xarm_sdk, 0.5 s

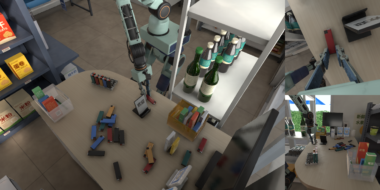R 388 273 24, 0 26 -97, 100 0 0, 22. Base. Camera 874 769 866, -43 -47 -77, -74 67 0
arm.set_servo_cartesian([387.8, 273.1, 23.7, -179.8, -15.1, 89.7])
arm.set_gripper_position(138)
base.move(0.0, 0.0, 0.0)

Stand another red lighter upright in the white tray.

arm.set_servo_cartesian([403.7, 236.7, 46.8, -179.7, -15.0, 91.8])
arm.set_gripper_position(83)
